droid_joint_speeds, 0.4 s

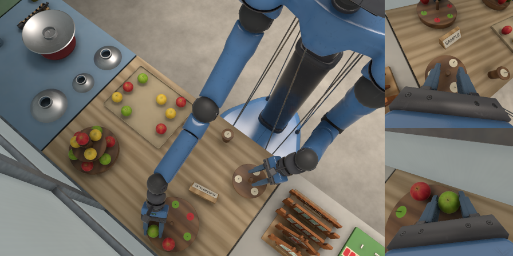R joints -5 47 37 26 -44 143, 823 -83 51, 63 36 -69, 50 -87 0, 47. L joints -5 -12 141 22 -91 154, 429 97 133, 52 -43 -73, -63 -77 0, 40. Torso joints 645. Base. Camera 760 60 1373, -26 -21 -94, -62 78 0

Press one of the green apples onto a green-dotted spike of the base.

[0.00, -0.01, 0.05, -0.02, -0.03, 0.03, 0.57, 0.00, 0.00, 0.00, 0.00, 0.00, 0.00, 0.57, 0.001, 0.000, 0.000, -0.001]
